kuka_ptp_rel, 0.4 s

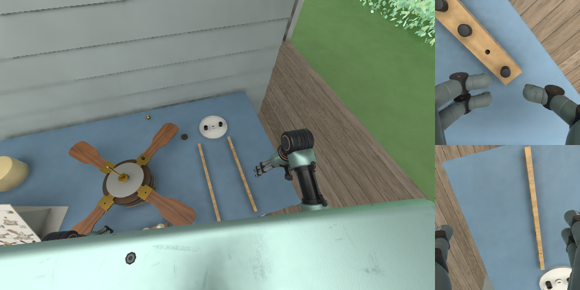R joints -9 10 119 10 -109 -85, 358 -270 247, 0 0 -100, 0 100 0, 126, tips 0 -75 146, 12 74 147, -12 74 147. L joints -41 44 91 44 -51 -34, 167 478 74, -1 0 -100, -82 58 1, 32, tips 0 25 130, 12 -24 131, -12 -24 131. Torso joints 932. Base. Camera 118 -6 917, 50 -5 -87, -10 -99 0

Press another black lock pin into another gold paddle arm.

L: PTP_REL {A1 6.65, A2 -7.16, A3 -10.10, A4 -1.87, A5 2.05, A6 -8.36}
